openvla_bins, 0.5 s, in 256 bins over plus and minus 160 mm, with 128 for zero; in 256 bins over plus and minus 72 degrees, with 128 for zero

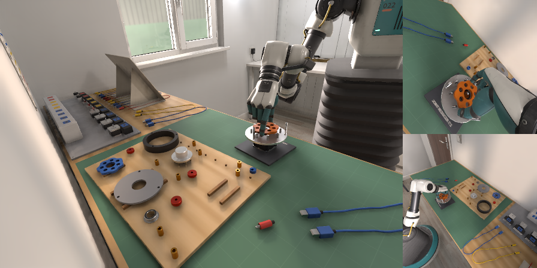R 202 -25 641, 9 87 48, -52 45 -72, 50, tips 16 2 124, 15 89 126, 6 45 63, -10 43 56, -22 42 50. Base. Camera 387, -9 -87 -48

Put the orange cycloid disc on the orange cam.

129 132 130 128 128 128 91 128 128 128 128 128 128 128 128 128 128 128 128 128 128 128 128 128 128
